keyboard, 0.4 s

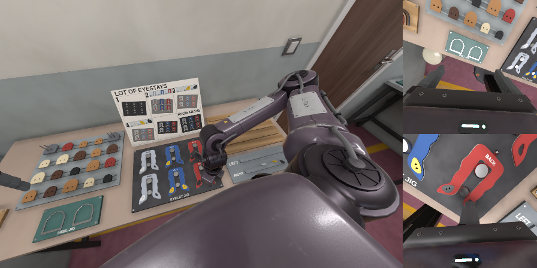R 46 612 207, 0 100 0, 51 0 86, 0. L -512 360 71, 0 100 0, 85 0 52, 110. Base. Head -31 53. Camera 633, 0 80 60, 100 0 0

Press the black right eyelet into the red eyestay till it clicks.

R> f10
